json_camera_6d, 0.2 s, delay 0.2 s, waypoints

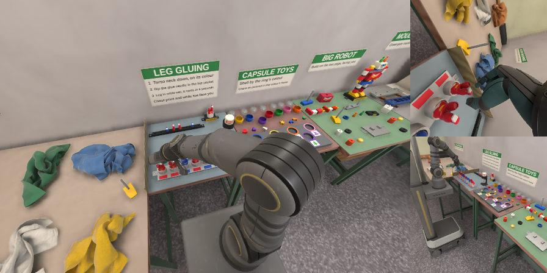R -187 103 639, -8 24 97, -98 13 -12, 17, tips 13 19 105, 13 60 106, 5 36 62. Base. Head -15 48. Camera 1442, 0 -67 -74
{"arm": {"position": [-0.187, 0.103, 0.639], "rotation": [0.155, 0.961, -0.228, -0.985, 0.132, -0.116], "gripper": 0.017, "thumb": [0.013, 0.019, 0.105], "index": [0.013, 0.060, 0.106], "middle": [0.005, 0.036, 0.062]}, "base": [0.000, 0.000, 0.000], "head": [-0.264, 0.839]}

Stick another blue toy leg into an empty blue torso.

{"arm": {"position": [-0.197, 0.059, 0.664], "rotation": [0.148, 0.962, -0.229, -0.986, 0.125, -0.110], "gripper": 0.017, "thumb": [0.013, 0.018, 0.105], "index": [0.013, 0.059, 0.106], "middle": [0.005, 0.036, 0.062]}, "base": [0.000, 0.000, 0.000], "head": [-0.254, 0.829]}
